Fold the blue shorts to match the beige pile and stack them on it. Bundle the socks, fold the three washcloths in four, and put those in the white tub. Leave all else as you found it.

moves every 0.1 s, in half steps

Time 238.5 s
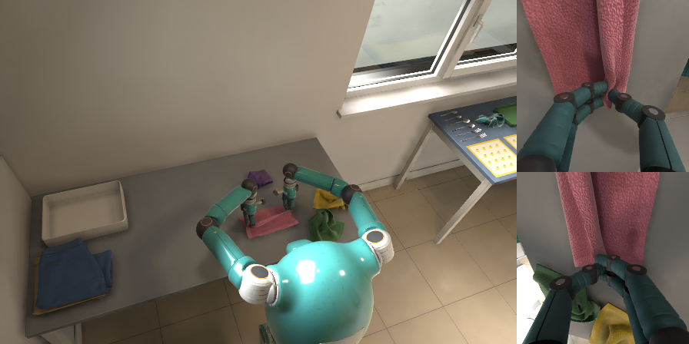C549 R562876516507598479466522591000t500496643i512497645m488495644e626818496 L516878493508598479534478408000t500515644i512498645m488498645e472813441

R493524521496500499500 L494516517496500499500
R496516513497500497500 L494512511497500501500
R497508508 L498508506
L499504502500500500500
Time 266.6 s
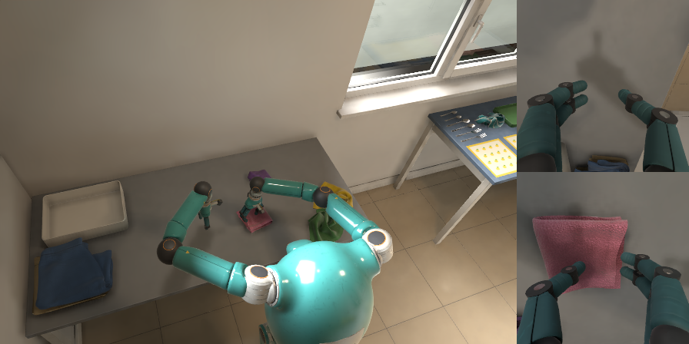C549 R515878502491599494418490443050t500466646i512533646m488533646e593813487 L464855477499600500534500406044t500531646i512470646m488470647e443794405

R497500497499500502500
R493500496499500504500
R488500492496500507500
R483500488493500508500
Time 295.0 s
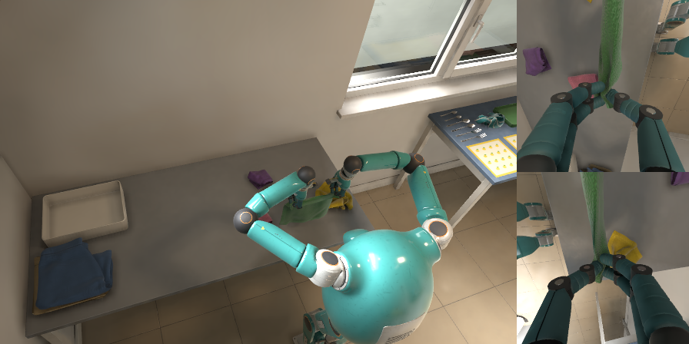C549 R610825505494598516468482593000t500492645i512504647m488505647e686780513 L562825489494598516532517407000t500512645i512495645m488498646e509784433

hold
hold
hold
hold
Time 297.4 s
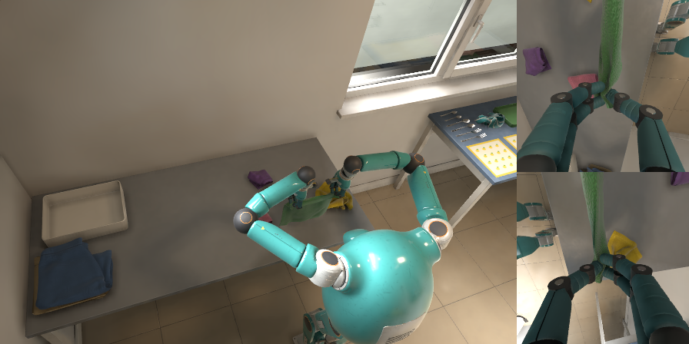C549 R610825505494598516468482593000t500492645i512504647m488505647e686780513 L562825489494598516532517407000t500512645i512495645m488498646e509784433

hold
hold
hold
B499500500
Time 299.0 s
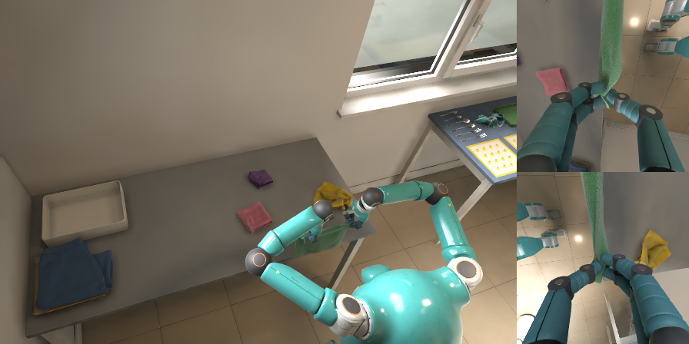C549 R622825465494598517467482593000t500492645i512504647m488505647e698780474 L574825448494598517532518407000t500512645i512495645m488498646e521784393

hold
hold
hold
hold
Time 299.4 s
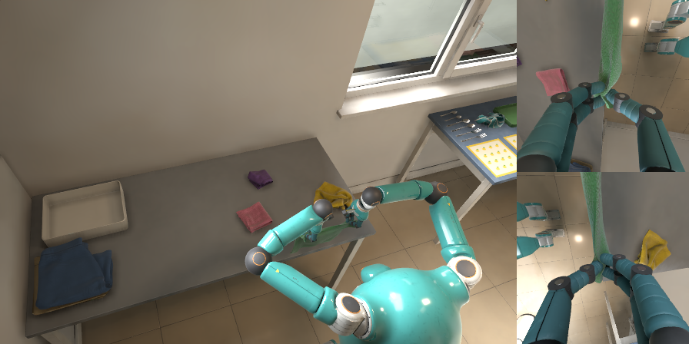C549 R622825466494598517467482593000t500492645i512504647m488505647e698780474 L574825449494598516532517407000t500512645i512495645m488498646e521784394

hold
hold
hold
R500500500 L500500500
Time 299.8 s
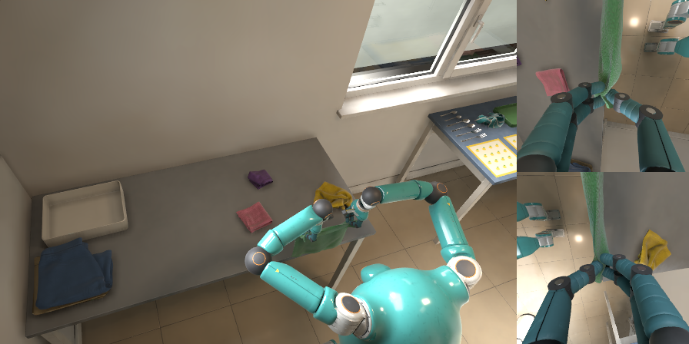C549 R622825466494598516467482593000t500492645i512504647m488505647e698780474 L574825449494598516532517407000t500512645i512495645m488498646e521784394

R500500500 L500500500
hold
hold
R504508501 L498508499
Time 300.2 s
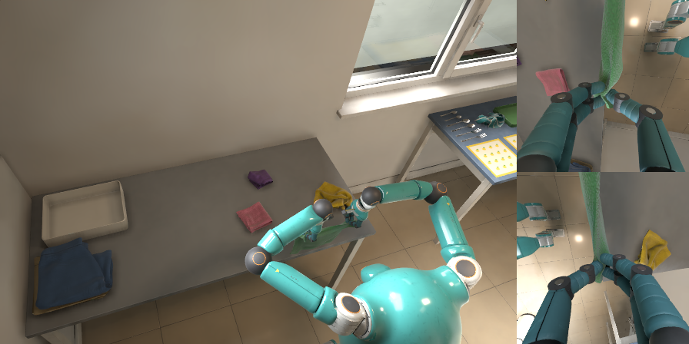C549 R622825466494598516467482593000t500492645i512504647m488505647e697780474 L574825449494598516532517407000t500512645i512495645m488498646e521784394

R504516501 L498516499
R504526501 L498524499
R506532502 L496530499
R506536500 L496536499
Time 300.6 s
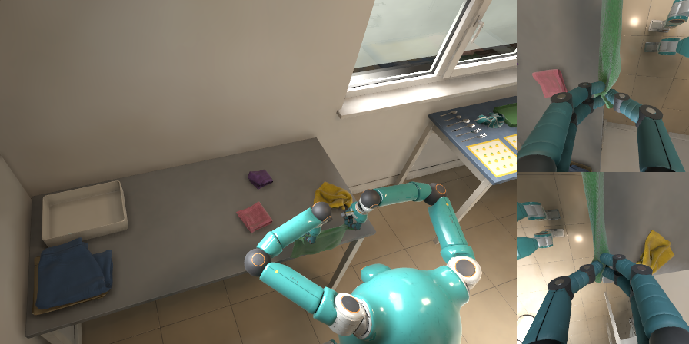C549 R622830466494598516468482593000t500492645i512504647m488505647e698783474 L574831449494598516532517407000t500512645i512495645m488498646e520786393

R508538501 L494538498
R508542501 L495540496
R509542505 L494540498
R506536506 L493538502
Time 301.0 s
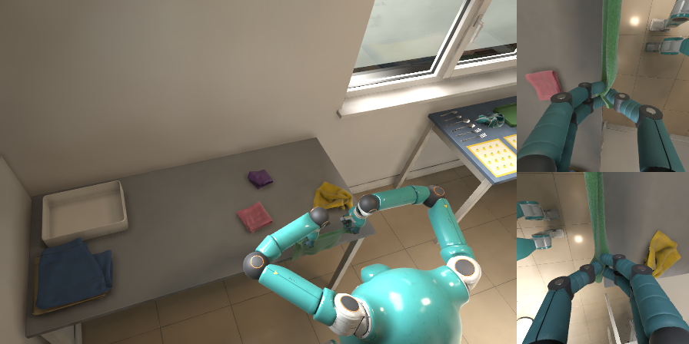C549 R623838466493598516468482593000t500492645i512504647m488505647e699787475 L573838449494598516532517407000t500512645i512495645m488498646e519790393

R504530512 L491532508
R501522523 L487520519
R499512535 L484510529
R497506541 L482504534
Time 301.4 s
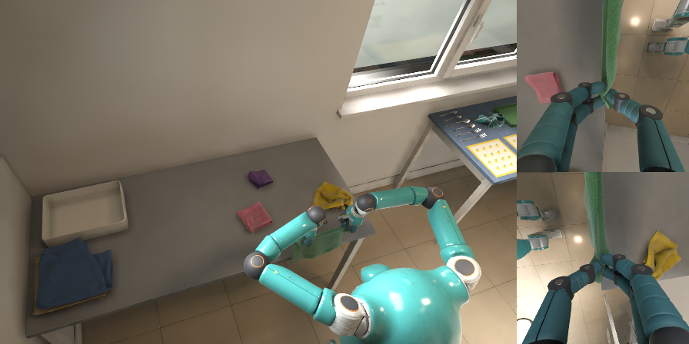C549 R621841471493598516468482593000t500492645i512504647m488505647e699790475 L572842454494599516532517407000t500512645i512495645m488498646e520793394

R495504541 L482502536
R495504541 L482502536
R497504541 L482504536
R497504541 L482504536
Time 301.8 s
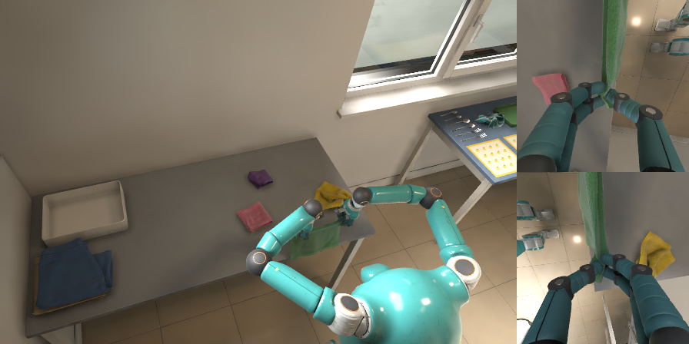C549 R619842479493598516468483593000t500492645i512504647m488505647e698790475 L569842462495599516532517407000t500512645i512495645m488498646e522793397

R497506541 L482504534
R495506541 L482504534
R496504539 L482504534
R498504537 L483504532
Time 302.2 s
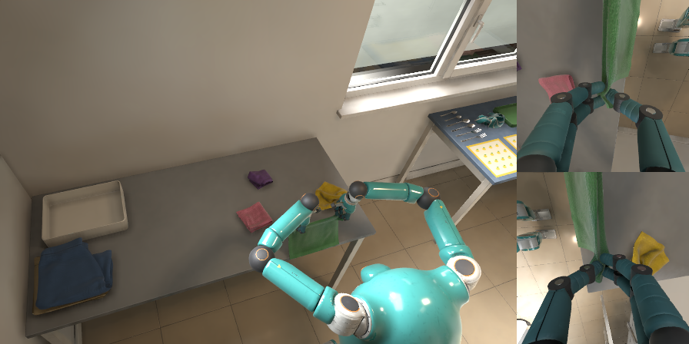C549 R617842486493598516468483593000t500492645i512504647m488505647e695791475 L567842468495599516532517407000t500512645i512495645m488498646e524794401

R499504535 L484502530
R501504530e494494500 L486502525
R503504522 L488504517
R506504515 L491504508
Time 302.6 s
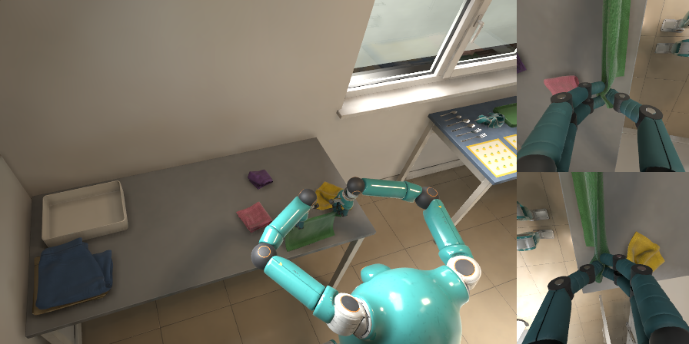C549 R615842491493598516467483593000t500492645i512504647m488505647e694790475 L565842474495599516532517407000t500512645i512495645m488498646e526794404

L491502501
hold
hold
hold
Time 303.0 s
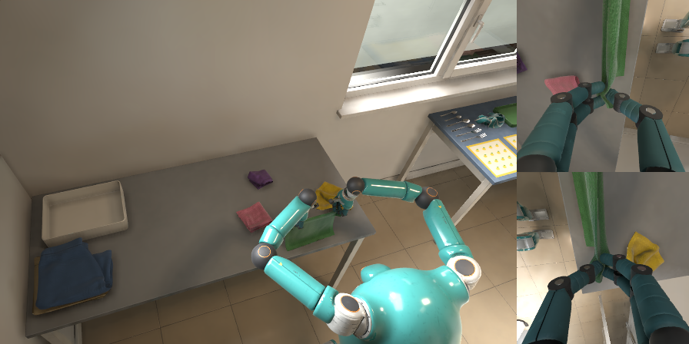C549 R615842491493598516467482593000t500492645i512504647m488505647e694790475 L565842474495598516532517407000t500512645i512495645m488498646e526794404

hold
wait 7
R505508510 L492506504
R501512515499500496500 L493512508497498501500
R499518521 L492518512
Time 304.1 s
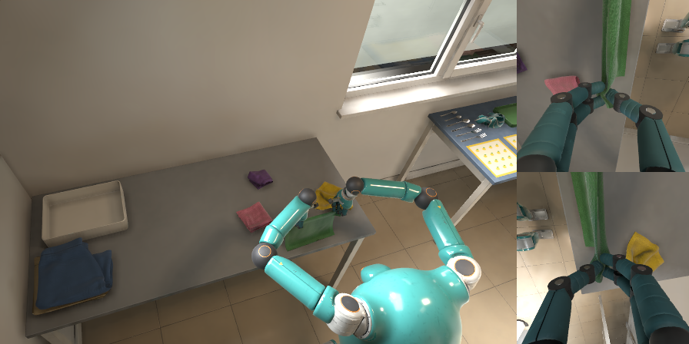C549 R614843493494599516467483593000t500492645i512504647m488505647e692790474 L565843475495599516533517407000t500512645i512495645m488498646e527795404

R496520526497498497500 L491520516496498501500
R493524527497496497500 L489524520496496499500
R493526529497496497500 L491526522496496499500
R491530529497496497500 L491528522496496499500
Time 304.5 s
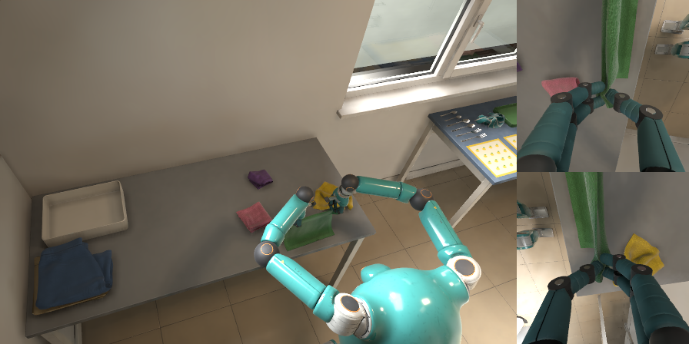C549 R612847498495599513465486593000t500492645i512504647m488505647e688793474 L564848479495599513535514407000t500512645i512495645m488498646e529797407

R491530529496498499500 L493528523496496501500
R491530529496498499500 L493530523496496501500
R493532527496496499500 L493530523496498499500
R492532525495496496500 L491532522496498499500
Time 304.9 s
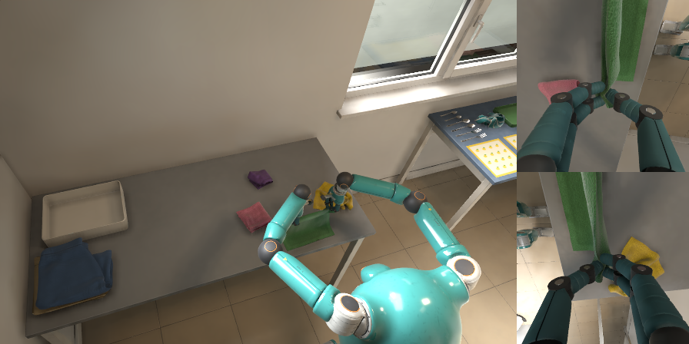C549 R609853503496599510463489592000t500492645i512504647m488505647e683796473 L563853484496599510537510408000t500512645i512495645m488498646e533799411

R492532525495498496500 L491532522494500498500
R492532525495500496500 L491532522494500498500
R492534525494500498500 L491532522494500498500
R492532525494500498500 L491532522494500498500
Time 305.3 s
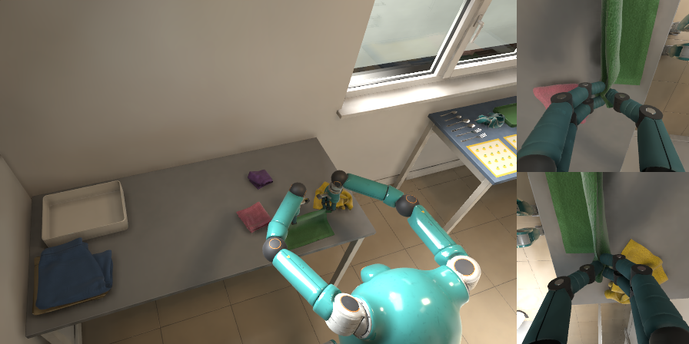C549 R608859508498600506462494592000t500492645i512504647m488505647e675799470 L561859488498600506537506407000t500512645i512495645m488498646e538802415

R493530523496500499500 L491530522494500498500
R494528519497500497500 L489528520496500499500
R494526517497500497500 L491526516496500499500
R495520515496500499500 L492520512
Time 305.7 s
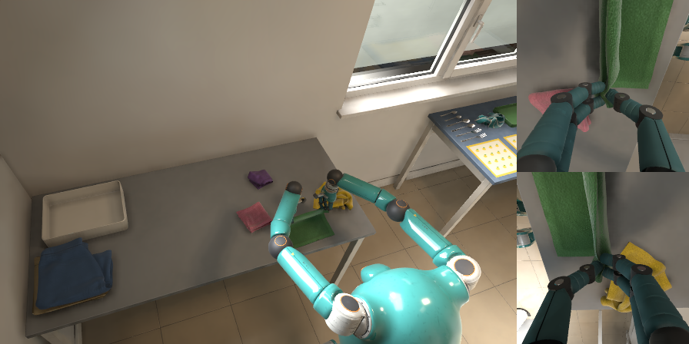C549 R606866512500600501462499593000t500492645i512504647m488505647e664802465 L559866493500600501537501407000t500512645i512495645m488498646e543805420

R499514510 L495514509498500499500
R500508506 L496508505m500522488
R501504503501500498500
hold
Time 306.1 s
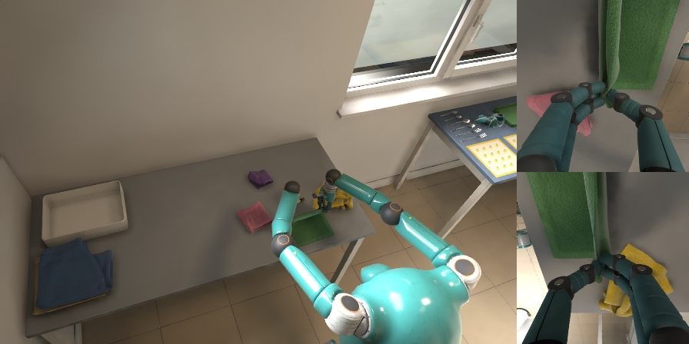C549 R605868513500600500462500593000t500492645i512504647m488505647e658802461 L558868494500600500537500407000t500512645i512495645m488498646e545806421

hold
hold
R504500501 L501500498 B501500500
R505500497 L502500494 B503501500
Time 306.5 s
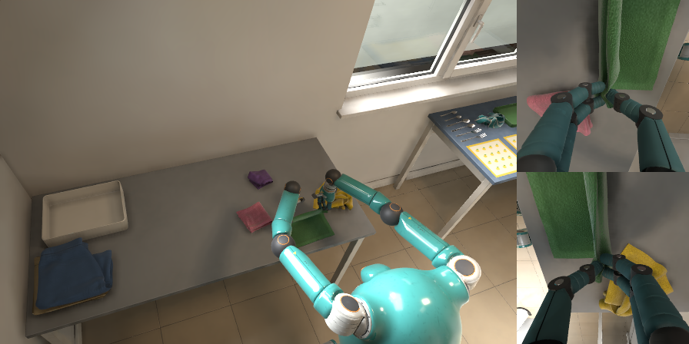C549 R605868513500600500462500593000t500492645i512504647m488505647e659802462 L558868494500600500537500407000t500512645i512495645m488498646e545806421

R508500494 L505500491 B504501500
R509502490 L506500489 B506502500
R513502487 L507500485 B508502500
R513502485 L509500484 B509503500
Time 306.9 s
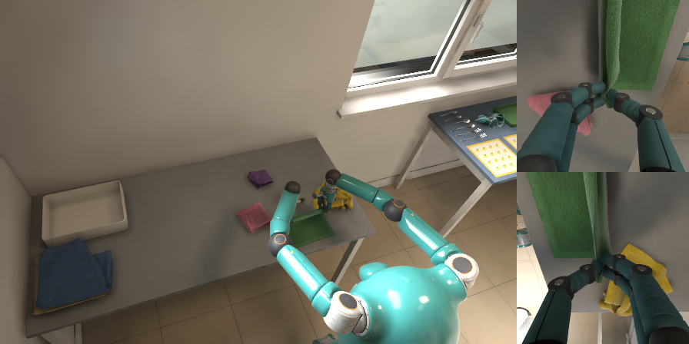C549 R605868513500600500462500593000t500492645i512504647m488505647e664803468 L559868494500600500537500407000t500512645i512495645m488498646e542806422

R514502482 L511502480 B510503500
R518502478 L513500479 B511503500
R518500476e542496518 L514498477 B513503500
R520502477 L517500474 B514504500
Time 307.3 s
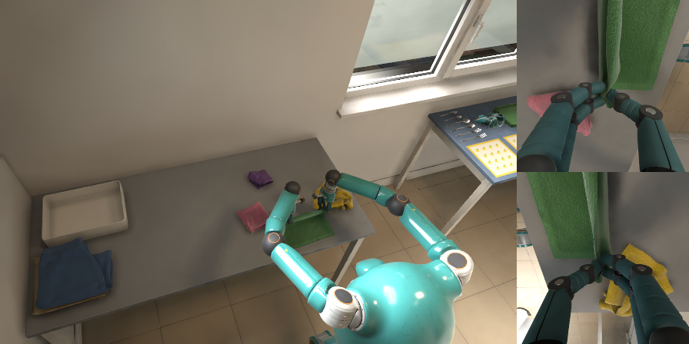C549 R605868513500600501462499593000t500492645i512504647m488505647e670804476 L559868494500600501537501407000t500512645i512495645m488498646e536806423

R521500475 L518502472 B515504500
R520502471 L516500471 B515504500
R522500471 L518498472 B515505500
R524500472 L520498471 B515505500
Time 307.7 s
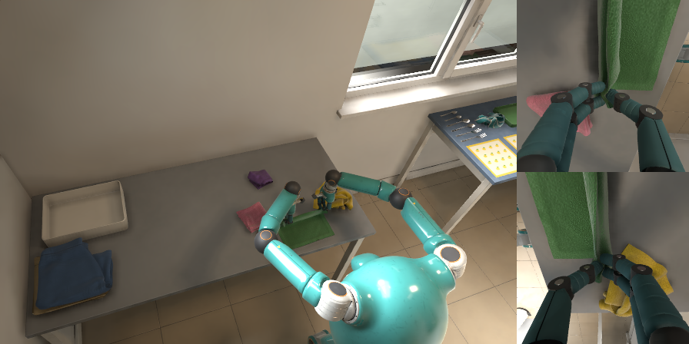C549 R605868513500600501462499593000t500492645i512504647m488505647e674804484 L559868494500600500537501407000t500512645i512495645m488498646e528807426

R522500471 L518500470 B516505500
R520502471 L518502470 B516504500
R521502473 L518500472 B515504500
R521500473 L518500472 B514504500
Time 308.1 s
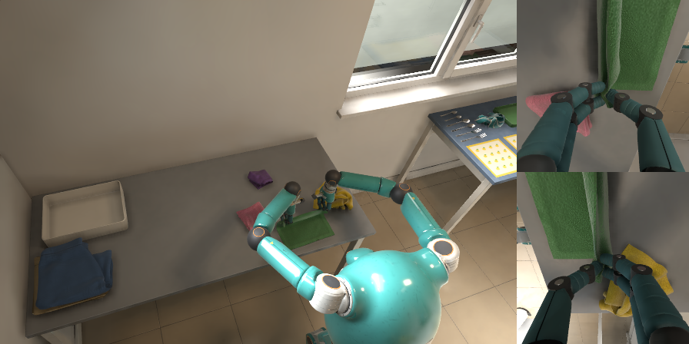C549 R605868513500600501462499593000t500492645i512504647m488505647e677805491 L558869494500600500537500407000t500512645i512495645m488498646e522807429

R519498473 L517498474 B514504500
R519500475 L514498475 B513504500
R518502478 L514500477 B512503500
R514500482 L513500479 B511503500
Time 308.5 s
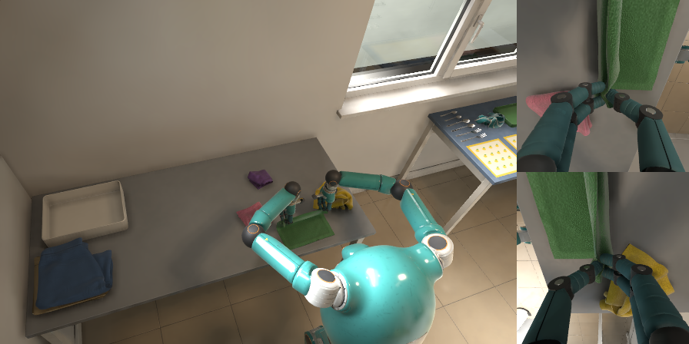C549 R605868513500600501462499593000t500492645i512504647m488505647e679805496 L558868494499600500537501407000t500512645i512495645m488498646e517807432

R514498483 L512500483 B510503500
R513500485 L509500484 B508502500
R508502488 L506500487 B506502500
R508500490 L507498492 B504501500
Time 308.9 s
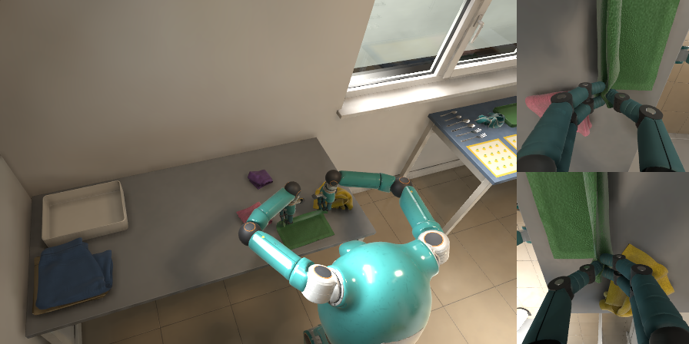C549 R605868513500600501462499593000t500492645i512504647m488505647e679805500 L558868494499600500537500407000t500512645i512495645m488498646e514808434

L504498495 B503501500
L501500496
R503500499
hold
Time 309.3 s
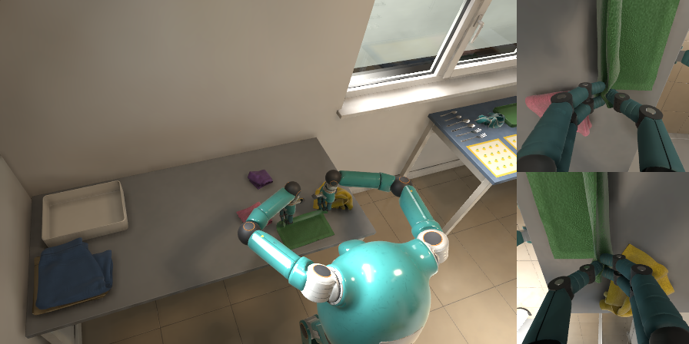C549 R605868513500600501462499593000t500492645i512504647m488505647e679805500 L558869494500600500537500407000t500512645i512495645m488498646e513808435

hold
hold
hold
R501500496496500499500 L501500496496500499500
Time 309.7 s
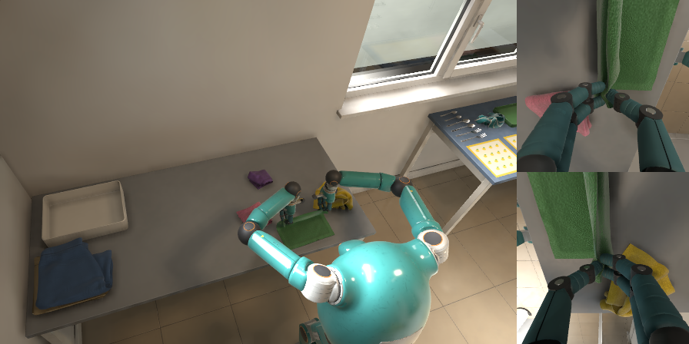C549 R606868513500600500462500593000t500492645i512504647m488505647e680805500 L559868494500600500537500407000t500512645i512495645m488498646e513808435

R503502490492500498500 L505500491492500498500
R504504487491500495500 L507502485490498497500
R504504482487500494500 L508504482487498494500
R504506480485500495500 L509508480485498493500
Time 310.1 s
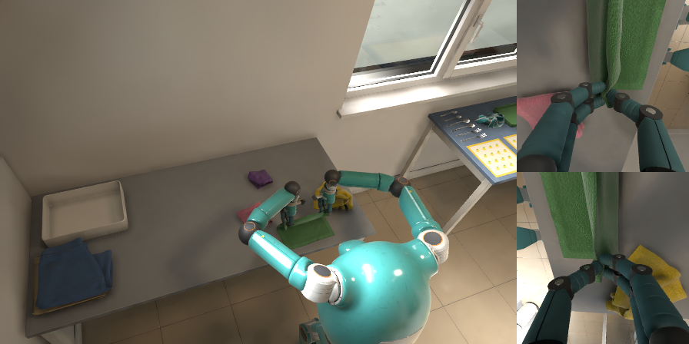C549 R606869509504600492462509592000t500492645i512504647m488505647e678806500 L560869490503600492538491408000t500513645i512495645m488498646e514808435

R506510477483498494500 L507508477484500493500
R507512477484498493500 L507510477484500493500
R507514479484500493500 L507512479484500493500
R507516479484500493500 L507516479483500494500
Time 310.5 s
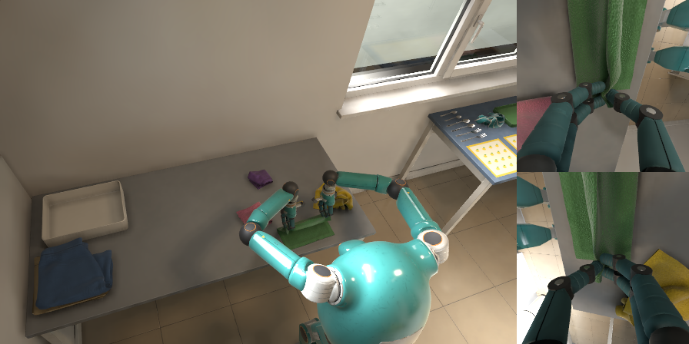C549 R608872504508598480462522590000t500492645i512504647m488505646e676809500 L562871485509598480537478410000t500513645i512496645m488498646e515810435

R507516479485500493500 L507518479485500495500
R506518481485500493500 L506518481485500493500
R504520480485500495500 L504520480485500493500
R506522483487500496500 L504522482487500496500
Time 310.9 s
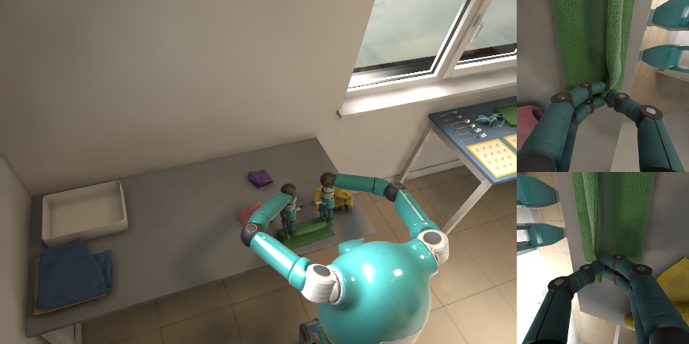C549 R609876500513594469463533587000t500492645i512504647m488505646e674812499 L563876481513594469536467413000t500513645i512496645m488498646e516813436

R505522485489500494500 L503522484489500496500
R504522489491500495500 L504522489489500496500
R503520490490500497500 L503520490490500497500
R504516493492500498500 L502516492494498498500
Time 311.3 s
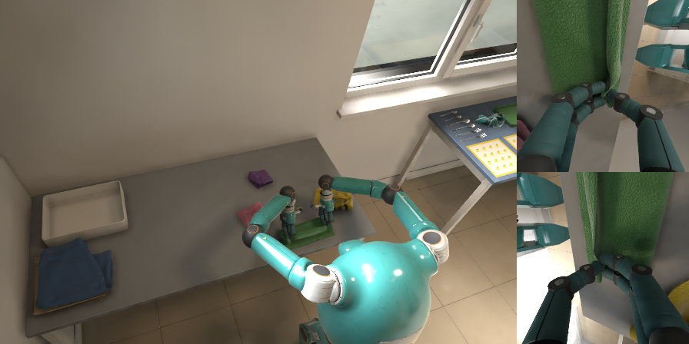C549 R610880497516591462465541584000t500491645i512504647m488505646e672816497 L564880478515591462535459416000t500513645i512496645m488498646e518817436

R502512494 L500512494496500499500
R501506496498500499500 L499508496496500499500
R500502500
hold
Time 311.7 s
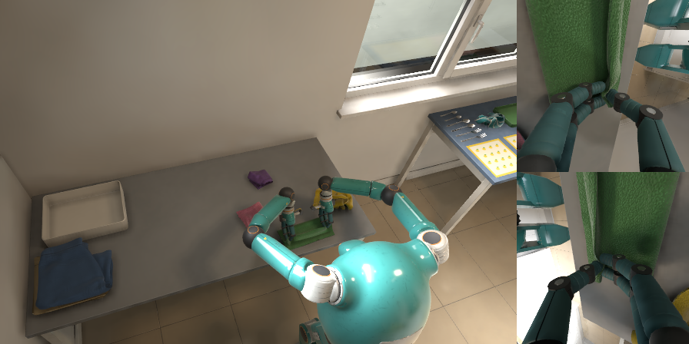C549 R610881497516591461465542584000t500491645i512504647m488505646e672817497 L564881477516591461535458416000t500513645i512496645m488498646e518818436

hold
R500500500
hold
hold
R502498501 L499498502
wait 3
R500504500 L500502500502500501500
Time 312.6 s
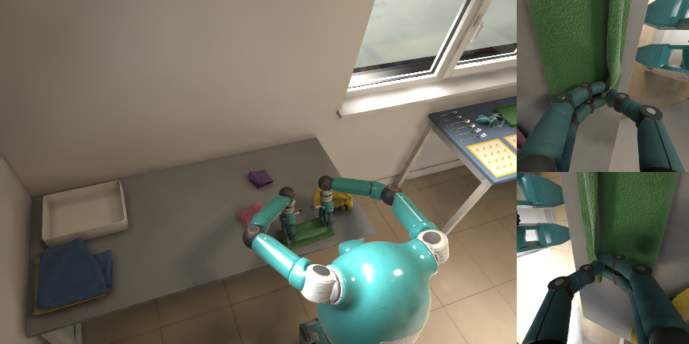C549 R610881497516591461465542584000t500491645i512504647m488505646e672817497 L564881478516591461535458416000t500513645i512496645m488498646e518818436

R500506500504500501500 L500504500504500501500
R499508502506500502500 L499508502506500502500
R499508502508500502500 L499510502508500502500
R499512502511500504500 L499510502511500504500
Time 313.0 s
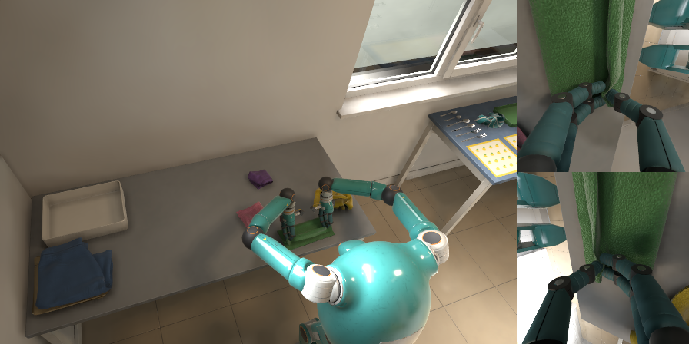C549 R610883497515592465464538585000t500491645i512504647m488505646e673817497 L564883478515592465535462415000t500513645i512496645m488498646e517818435

R502512501513500504500 L500510500513500506500
R503510499516500507500 L501508498516500507500
R503508499518500508500 L501508498518500508500
R503508497518500508500e523492506 L501506498519500506500
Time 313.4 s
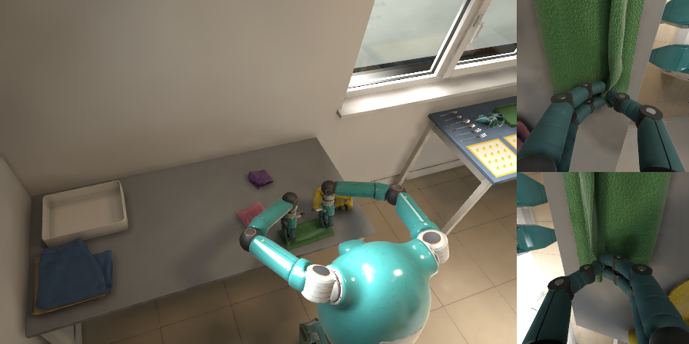C549 R610884497510597476463526589000t500492645i512504647m488505646e678817498 L564885478510597476537474411000t500513645i512496645m488498646e515818433

R503508497519500506500 L501504498519500506500
R501506496519500506500 L501504498518500508500
R503506497518500508500 L499506497518500508500
R503506499516500507500 L499506497516500507500
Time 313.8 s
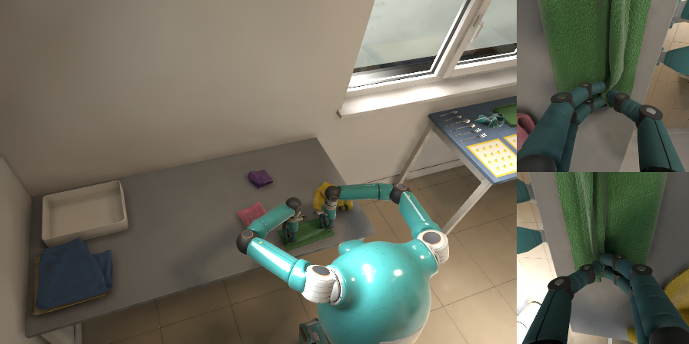C549 R610885497504599490462511592000t500492645i512504647m488505646e682816498 L565885478504599490538489408000t500512645i512496645m488498646e512817430

R503506499515500505500 L499504497515500507500
R503506499513500504500 L499502497513500506500
R503504499510500503500 L499502497510500503500
L500502500506500502500
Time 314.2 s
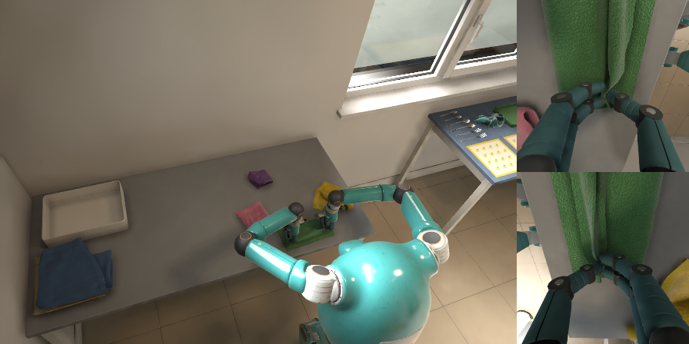C549 R610885497500600499462500592000t500492645i512504647m488505646e685816498 L564886478500600499538499408000t500512645i512495645m488498646e510817428

R500504500
hold
hold
R503504499t500525484i500480488m500481489 L499502497t500476487i500517491m500517490
R503504497t500507494i500498496m500498496 L499502496t500492495i500500497m500500497
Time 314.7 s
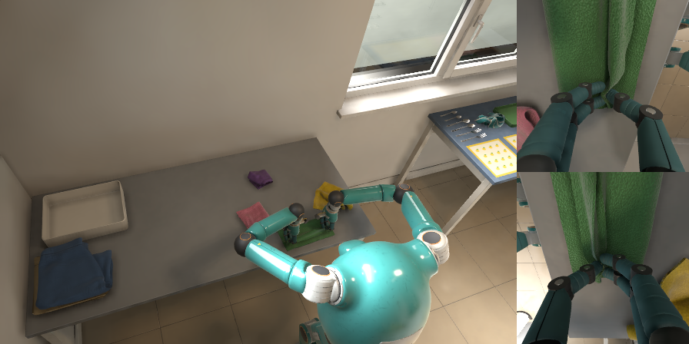C549 R610885497500600500462500592000t500492645i512504647m488505646e685816498 L564886478500600500538500408000t500512645i512495645m488498646e510817427

R502504494500500500500t500486500i500518500m500518500 L499502496t500511500i500482501m500480501
R502504494t500477501i500525501m500524501 L499500496t500519501i500476501m500474501
R502502494502500501500t500475502i500527501m500525501 L501500496t500521502i500476501m500474501
R501502496t500485500i500524500m500520500 L503500497502500501500t500512501i500481500m500480500
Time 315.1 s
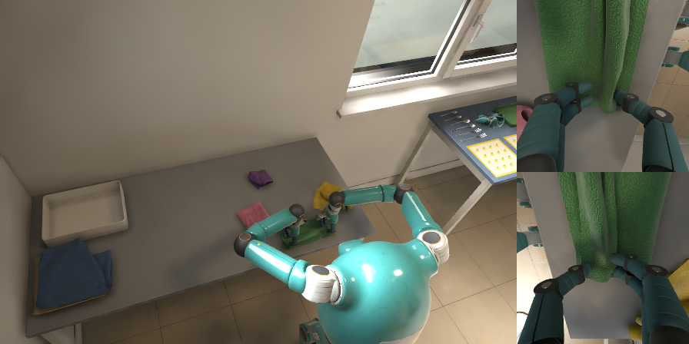C549 R611886496499600501462499592034t500473645i512522646m488525646e685816498 L564886477500600500538500408036t500528645i512474646m488476646e510817427

R501504496t500492500i500518500m500513500 L501500496t500504501i500487500m500486500
R501502496t500499500i500513500m500508500 L501500496
R502502494t500506500i500498501m500496500 L502500494t500499500i500501500
R501502496t500517496i500485499m500484498 L502502494i500506501m500499500
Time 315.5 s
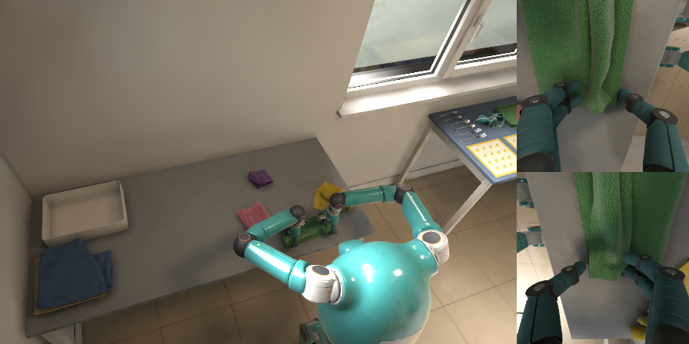C549 R611886495499600501462499592053t500466645i512536645m488538646e686816498 L565886476499600501538501408052t500532646i512463646m488463646e509817426

R501502496t500501500i500498501m500497500 L501502496i500507500m500503500
R502502494t500501500i500500501m500499500 L504500495m500506500
R502502492t500509498i500494499m500493499 L502500494i500504500m500507500
R502502494500500500500t500518496i500488498m500487498 L502500494i500504500m500506500
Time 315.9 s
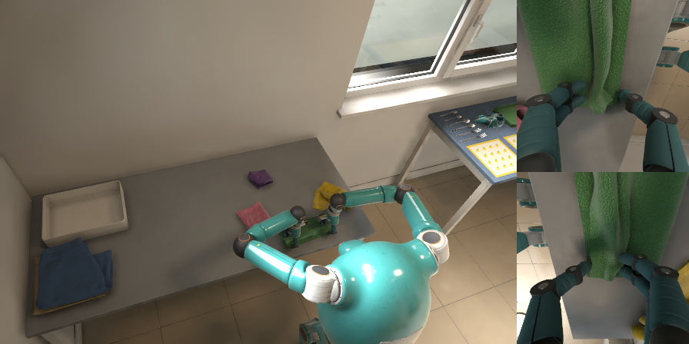C549 R611886494499600501462499592037t500476644i512529646m488530646e686816498 L565886475499600501538501408046t500531646i512469646m488467646e509817426

R502502494t500510498i500491499m500491499 L502500494502500501500
R502502494t500503500 Lm500503500
Rt500499502i500498501m500499501 L501502498
Rt500498502i500500501m500500501 Lm500500501
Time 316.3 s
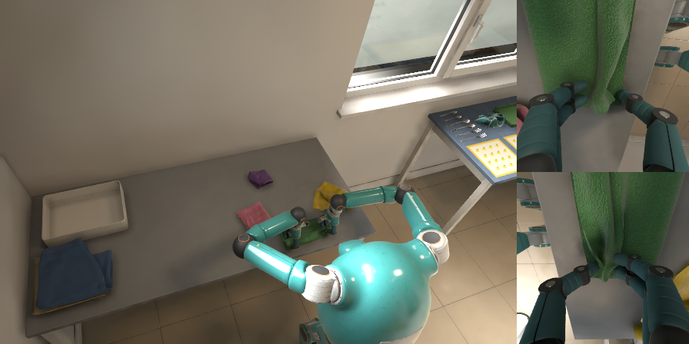C549 R612886493499600501462498592019t500486643i512522645m488522645e686816498 L565886474499600502538502408043t500531646i512471647m488471646e509817426

Rt500498502 Li500499500m500499500
L500500500
Rt500498501
Rm500500501
Ri500500501m500501501
R500498500 L500496500
R500492500 L500490500i500499500
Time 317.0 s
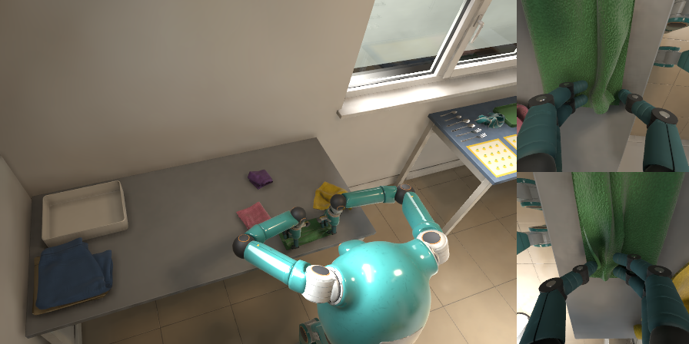C549 R612885493499600501462499592022t500483645i512522646m488523647e686816498 L566885474499600502538502408044t500531646i512471647m488470646e509817426

R499486502 L499484502
R499480502 L499480502
R499478502 L499480502
R499480502 L499480502
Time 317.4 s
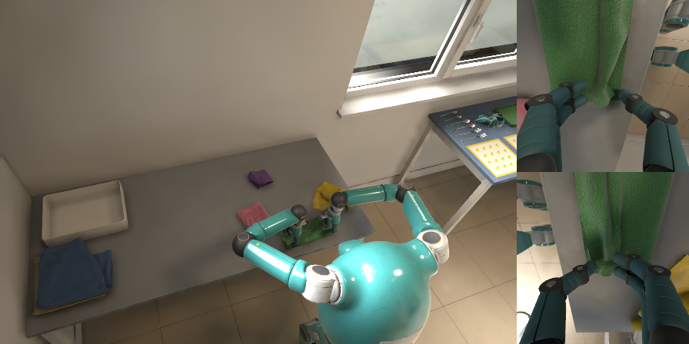C549 R612881493499600501462499592022t500483645i512522647m488523647e687814499 L565881474499600502538502408044t500531646i512470647m488470646e508815426

R499484502t500493501i500501500 L500484500
R499488502t500486501i500508500m500507500 L500488500
R500494500
R500498500 L499498502
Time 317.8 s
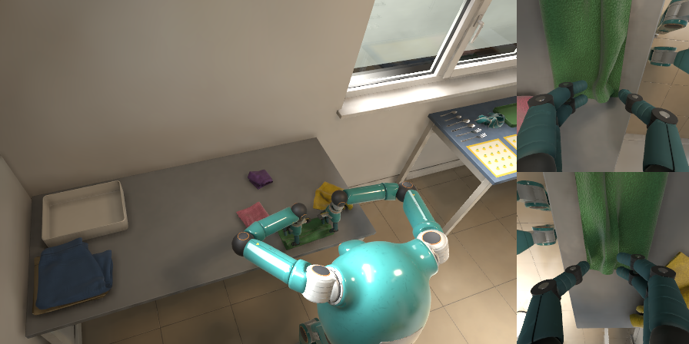C549 R612879493499600501462499592041t500471646i512529647m488528647e687813499 L565879474499600502538502408044t500531646i512470647m488470646e508814426

hold
hold
R499498504t500505500i500496500m500495500 L499498502t500496500i500504500m500504500
R498496508t500506500i500489500m500489500 L498494506t500489500i500511500m500511500
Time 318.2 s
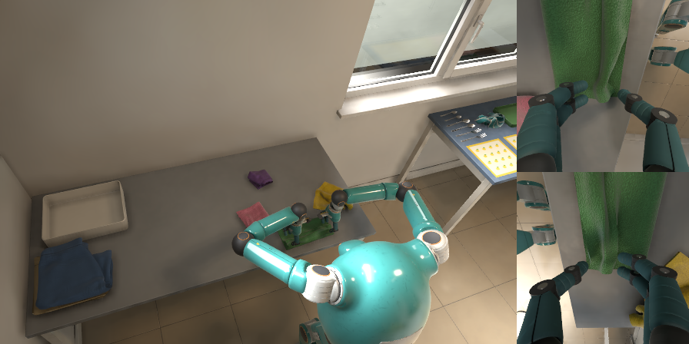C549 R612879494499600501462499592039t500472646i512528647m488527647e687813499 L565879474499600502538502408040t500529646i512472647m488472646e508814426

R496494511t500506500m500495500 L496494511t500492498i500506499m500505499
R496496513t500506500i500495500m500495500 L495496515t500498500i500502500m500502500
R495500515t500504499i500498499m500497499 L495500515t500498500i500501500m500501500
R496504513t500512496i500492497m500490497 L496506513t500487496i500510497m500510497
